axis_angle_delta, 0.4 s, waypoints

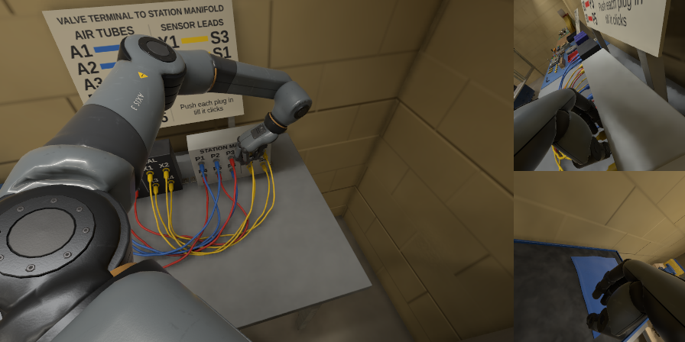R 348 -452 316, -1 1 -100, 3 -100 -1, 23, tips 17 27 123, 25 66 124, 6 66 125, -13 40 67. L 544 367 116, 7 7 -100, 80 -60 1, 22, tips 17 -27 123, 25 -66 125, 6 -66 124, -13 -40 67. Base. Head 35 48. Camera 115 45 649, 55 38 -74, 57 -82 0

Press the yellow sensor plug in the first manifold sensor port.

right position: 0.0 0.0 0.0; gripper: 2.2; thumb: 0.0 0.0 0.0; index: 0.0 0.0 0.0; middle: 0.0 0.1 0.0; ring: 0.0 0.0 0.0
left position: 0.1 0.2 -0.6; rotation: 0.01 -0.98 -0.20 0.1; gripper: 2.2; thumb: 0.0 0.0 0.0; index: 0.0 0.0 0.0; middle: 0.0 -0.1 0.0; ring: 0.0 -0.1 0.0
base: 0.0 0.0 0.0
head: -0.1 0.0
